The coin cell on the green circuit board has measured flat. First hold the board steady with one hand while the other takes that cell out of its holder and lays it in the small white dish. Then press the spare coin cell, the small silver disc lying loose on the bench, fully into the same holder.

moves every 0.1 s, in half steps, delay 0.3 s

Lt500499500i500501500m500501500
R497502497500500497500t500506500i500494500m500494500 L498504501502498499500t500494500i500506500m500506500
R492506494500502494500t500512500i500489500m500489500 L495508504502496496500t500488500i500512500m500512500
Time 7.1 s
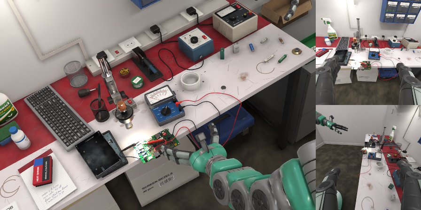C548 R571689515421540454446489584126t500425646i512574647m488574647e664624511 L492702392458537583589500546126t500575645i512426647m488426647e549622315

R481510487499506490500i500489500m500489500 L492518507505494490500t500488500i500512500m500512500
R470514481500510484500t500510499i500490499m500490499 L487528509508490485500t500490500i500511500m500511500
R461518473499514477500t500507500i500489500m500489500 L481536514510486478500t500493500i500511500m500511500
R452522470499516472500t500506500i500489500m500489500 L476542518513482475500t500495500i500511500m500511500
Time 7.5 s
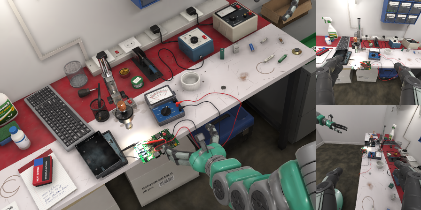C548 R570689514421543456447491584115t500433646i512566647m488566647e663623510 L491703393457537582588498547115t500567646i512435647m488435647e548623315

R447526467499518469500t500505500i500488500m500488500 L472548519515480471500t500495500i500511500m500511500
R444528464499520469500t500506500i500489500m500489500 L472552519515478471500t500494500i500511500m500511500
R444530464501520467500t500507500i500489500m500489500 L472552519515478471500t500493500i500511500m500511500
R446528462501520467500t500508500i500488500m500488500 L473550521515478471500t500492500i500511500m500511500
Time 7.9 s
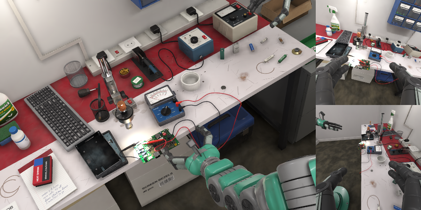C548 R561694509426556463455500589094t500442646i512553647m488553647e653617504 L487711396454537581581480556093t500558646i512448647m488448647e541631313

R444526464501520467500t500509500i500488500m500488500 L472550519515478471500t500491500i500512500m500512500e464544516
R441526464499520469500t500509500i500488500m500488500 L473550518513478470500t500491500i500505500m500505500e466544519
R443528465499520469500t500509500i500488500m500488500 L473548518515478471500t500491500i500505500m500505500e469544516
R443530465498520467500t500508500i500488500m500488500 L475548517515478471500t500492500e471544515
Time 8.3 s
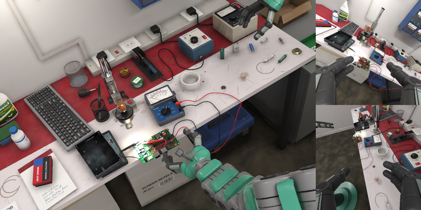C548 R550701501437572472470510595073t500450646i512540647m488540647e633609492 L481722401450539577564457563073t500550646i512460647m488460647e532642313

R443530465498520467500t500511500i500494500m500494500 L479550516515478471500i500501500m500501500e475544514
R441530464499520469500t500512500i500495500m500495500 L483546515515480471500t500494499i500507499m500507499e478542511
R440530462501520470500t500512500 L486546515515480471500t500498500i500501500m500501500
R436532460499522472500t500503499i500496499m500496499 L486546512515478471500t500496499i500503499m500503499
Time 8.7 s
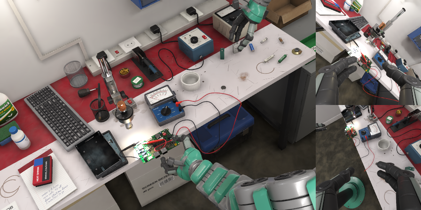C548 R538707494452585479487517598049t500460646i512526647m488526647e608605477 L475733404447542574542438566057t500540646i512466647m488466647e525652316

R435538456499526477500t500510497i500491497m500491497 L489546512515478471500t500498500i500498500m500498500
R429538456500530482500t500505500i500499500m500499500 L488546511515480471500t500498500
R428540454500532484500t500507498i500497499m500497499 L488546511515480471500
R421542450501534489500t500499501i500504501m500504501 L487546509515478471500
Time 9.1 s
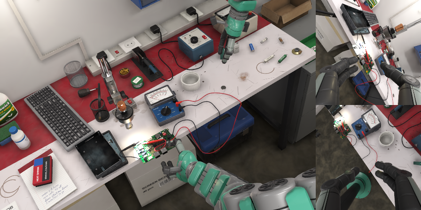C548 R525714485470594485506518598034t500471645i512523646m488523646e584611460 L472743407445546570517424563050t500536645i512469646m488469646e521662318

R421544450501536492500t500499501i500503501m500503501 L488546511515478471500e489530523
R420542451501536492500 L489546512515478471500e482518534
R420542451502536490500 L489540512513482473500e482512537
R418544449502536490500 L489534509510484478500e488514526
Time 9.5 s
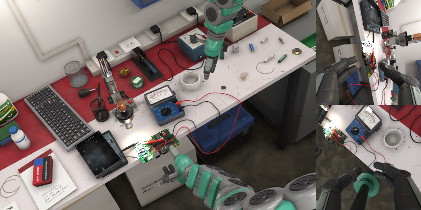C548 R509723475478597492531515594026t500477644i512520646m488520646e568621447 L469753409445550567491417555050t500534646i512467646m488467646e519672320

R424540453501534492500 L491524505508488485500e493512517
R430536460500530494500 L495516504505492490500e495506512
R437532465500526494500 L497510503503496495500e495502510
R440528468499520496500 Le498500507
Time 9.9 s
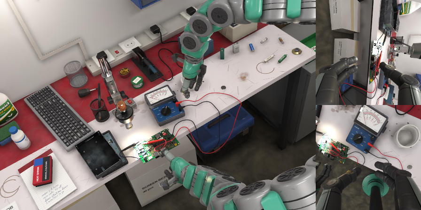C548 R493733464485599499555509583030t500476646i512522647m488522647e556634440 L467762411446554565469416544050t500534646i512467646m488467646e516676326

R441522472499514496500e448536532
R444520472498510494500e441530520
R444524469499508493500e434536510
R440524468499504493500e432544504
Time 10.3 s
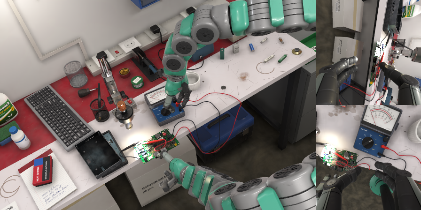C548 R480740456490600501569506573030t500476646i512522647m488522647e546646446 L467763412446554565465416542050t500534646i512467646m488467646e515677327

R443524468499502493500e435556501
R448522471499502493500e443562499
R462516478
R474512486500500497500
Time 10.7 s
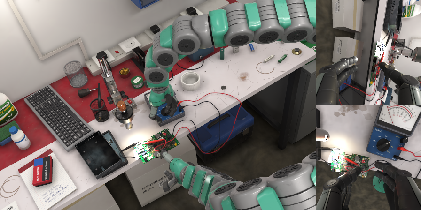C548 R469743449496600501572503569030t500476646i512522647m488522647e532654449 L467763412446554565466416542050t500534646i512467646m488467646e515677328

R486504493
hold
hold
hold
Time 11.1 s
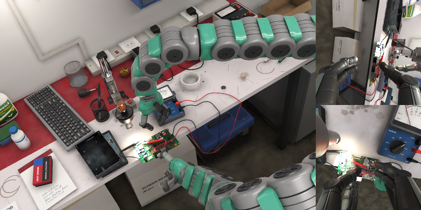C548 R461747445500600500573500569030t500476646i512522647m488522647e523666449 L467763412446554565466416542050t500534646i512467646m488467646e515677327

R500500500
Rt500504500i500496500m500496500 L498502501499498498500t500499500
R500502500t500505500i500495500m500495500 L497502505t500495499i500503500m500503500
R500506500t500505500i500495500m500495500 L492500509t500499500i500500501m500500501
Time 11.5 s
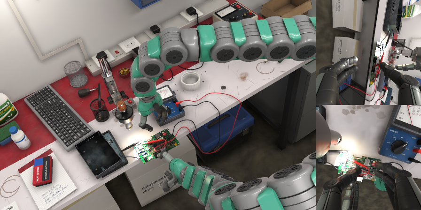C548 R460747444500600500573500569030t500476646i512522647m488522647e522667448 L467763412446554565466416542050t500534646i512467646m488467646e515677327

R500510500t500505500i500495500m500495500 L486502518t500495499i500504499m500504499
R498514501t500504499i500497499m500497499 L481504524t500501500i500501500m500501500e491500532
R498518501t500501500i500499500m500499500 L477506528e486494547
R498520501t500503499i500498499m500498499 L473506529500498500500t500497500i500503500m500503500e488496547
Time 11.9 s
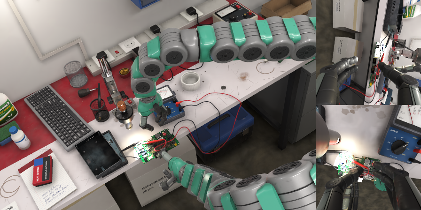C548 R460748444500600500573500569021t500480646i512518647m488518647e522667448 L465763413446555564465416542047t500532645i512468647m488468647e515677329

R498522501500498500500t500508497i500494498m500494498 L475504530t500491500i500509500m500509500e493502541
R498520501t500500501i500501500m500501500 L480504526t500489500i500512500m500512500e495504534
R500518500t500504499i500497499m500497499 L482504521t500499500i500501500m500501500
R500516500t500497501i500502501m500502501 L483502517t500492498i500506498m500506498
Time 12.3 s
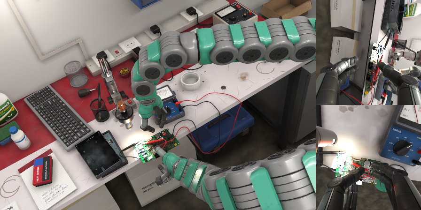C548 R460751444500600500573500569016t500483645i512516646m488516646e521669449 L461765418446555564464416542045t500531645i512470646m488470646e512677337

R501512502t500498501 L488502513t500498500i500503500m500503500
R501508502i500501501m500501501 L491500511e494496521
Rt500499501 L494500508t500499501i500503501m500503501e495494518
L497500505t500493499i500504499m500504499
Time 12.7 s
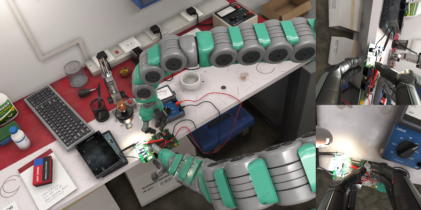C548 R460756445500600500572500570010t500486645i512514646m488514646e521671449 L457766423446555564464416542027t500522644i512478646m488478646e512678343

Lt500501500i500500501m500500501
Lt500498499i500502499m500502499
Lt500493498i500507498m500507498
Lt500498501i500503500m500503500
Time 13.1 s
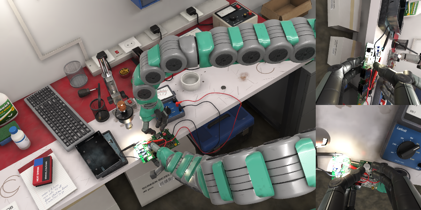C548 R460756445500600500572500569013t500484646i512515646m488515646e521672449 L456766425446555564464416541018t500518645i512483646m488483646e511677346

Lt500498502i500503501m500503501
Lt500499502i500502502m500502502
Lt500496501i500504501m500504501
Lt500495500i500505500m500505500
Lt500500499i500506500m500506500
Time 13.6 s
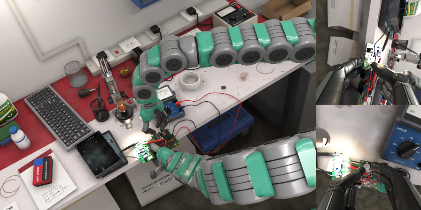C548 R460756445500600500572500569013t500485646i512515646m488515646e521672449 L456766425446555564464416541013t500515645i512486646m488486646e511677346

Lt500501499i500506499m500506499
Li500506500m500506500
Li500506500m500506500
Li500505500m500505500
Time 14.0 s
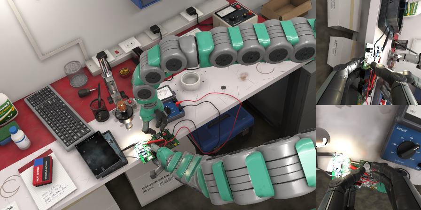C548 R460756445500600500572500569013t500485646i512515646m488515646e521672449 L456766425446555564464416541006t500513646i512490647m488490647e511677346

Lt500496498i500504498m500504498
Lt500493498i500505497m500505497
L498498501t500492498i500505497m500506497
L498496501i500506497
Lt500492497m500507497
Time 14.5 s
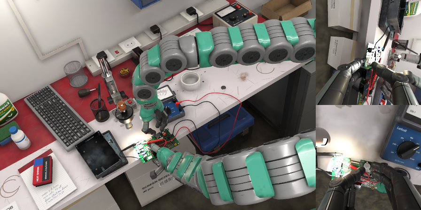C548 R460756445500600500572500570013t500485646i512515646m488515646e521672449 L456766425446555564464416542002t500515645i512496647m488495648e511677346

Lt500492497i500507497m500508497
Lt500491496i500508496m500509496
Lt500491496i500509496m500510496
R499502498 Lt500490496
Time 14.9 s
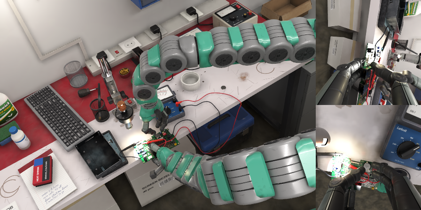C548 R460756445500600500572500570013t500485646i512515646m488515646e521672449 L456765425446555564464416542000t500513645i512496647m488495647e511677346

R499508496 Lt500489495i500510495m500511495
R499514493500502500500 Li500511495
R500520494 Lt500488494m500512494
R500520497 Lt500487494i500512494m500513494
R499516498 Li500513494
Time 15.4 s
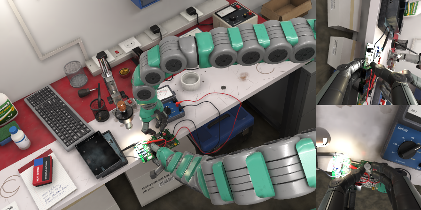C548 R460757444500600500572500569013t500485646i512515646m488515646e521672449 L456765425446555564464416542000t500512645i512496647m488495647e511677346

R499508498 Lt500486493m500514493
Lt500485493i500514493
Lt500484493m500515493
R498502501 Lt500484492i500515492m500516492
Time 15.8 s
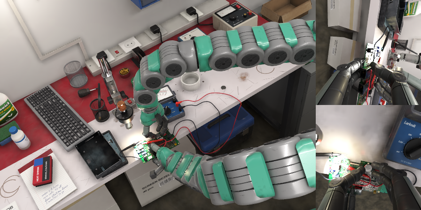C548 R460761443500600500573500569013t500485646i512515646m488515646e520674448 L456765425446555564464416541000t500511644i512496647m488495647e511677346

Lt500483492i500516492
Lt500482491m500517491
Rm500501501 Li500517491
Rt500504500i500497500m500497501 Lt500481490m500518491
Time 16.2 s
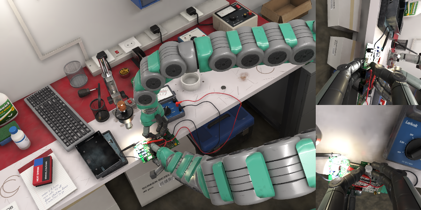C548 R459761444500600500573500569012t500485646i512515646m488514646e520675448 L456765425446555564464416541000t500511644i512496647m488495647e511677346

Rt500506500i500495500m500496501
Rm500495500 Lt500480489i500519490m500519490
Rt500500499i500495500m500497499 Lt500479488m500520489
Rt500499499i500495500m500499499 Lt500478488i500520489
Ri500495500
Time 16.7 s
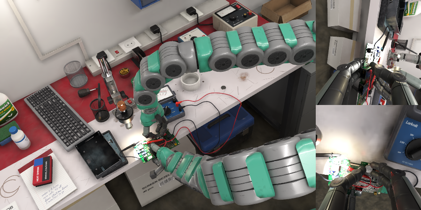C548 R459761443500600500573500569008t500487646i512512647m488512647e520675448 L456765425446555564464416541000t500511644i512496647m488495647e511677346

R500500500t500502499i500498500m500498499
Rt500507497i500497498m500495498
Rm500495498
Rt500506498
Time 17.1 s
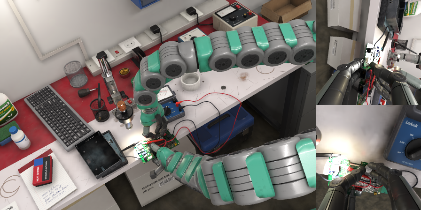C548 R459761444500600500573500569007t500486646i512507647m488511647e520675448 L456765425446555564464416541000t500510644i512496647m488495647e511677346

Rt500504499i500497498m500495498
Rt500504499i500496498
R500498500t500505498m500494498
R500496500t500506498i500495498m500493498
Rt500506497i500494497m500492497
R500496500t500507497i500494497
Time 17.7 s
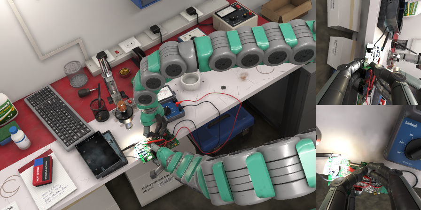C548 R459761444500600500573500569000t500491644i512507646m488510646e520675448 L456765425446555564464416541000t500510644i512496647m488496647e511677346

R500494500t500508496i500493497m500492496
R499494498
R500494500t500509496
R502494499
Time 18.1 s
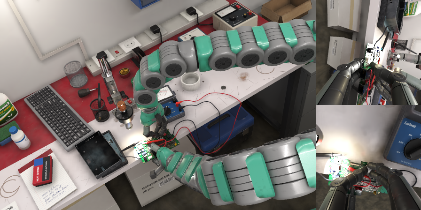C548 R459760444500600500573500569000t500491644i512507646m488509646e520674448 L456765425446554564464416541000t500510644i512496647m488496647e511677346

R500494500
R500494500
R501494502
R500494500
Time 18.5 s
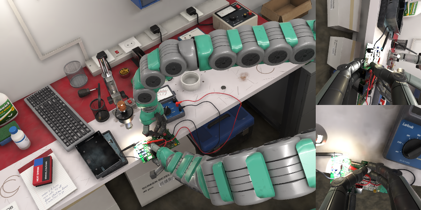C548 R459759443500600500573500569000t500490644i512506645m488509646e520673448 L456765425446554564464416541000t500510644i512496647m488496647e511677346

R500494500
hold
R500498500
R500498500
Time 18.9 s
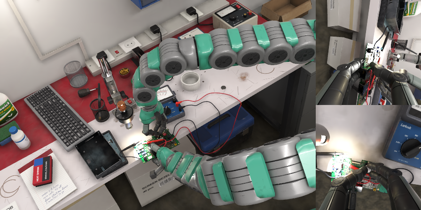C548 R459757444500600500573500569000t500490644i512506645m488509646e520672448 L456765425446554564464416541000t500510644i512496647m488496647e511677346

hold
hold
R500496500
R501488502t500507497i500495498m500494498
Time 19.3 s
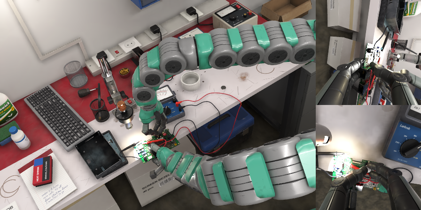C548 R459757443500600500573500569000t500490644i512506645m488509646e521672448 L456765425446554564464416541000t500510644i512496647m488496647e511677346

R504478505t500505498i500496499m500495498
R506468510i500497499
R510458520500500503500t500504498i500498499m500496498
R515452532501500507500t500503499m500497499e533442516
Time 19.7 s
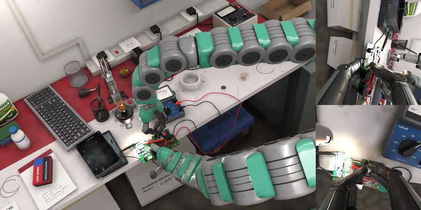C548 R460755444500600500572500569000t500490644i512506645m488509646e521671448 L456765425446554564464416541000t500510644i512496647m488496647e511677346

R523460541502500511500i500499499e547440517
R527472546503500516500e553438509
R528478550505500517500t500502499
R531486553504500520500i500499500m500498499
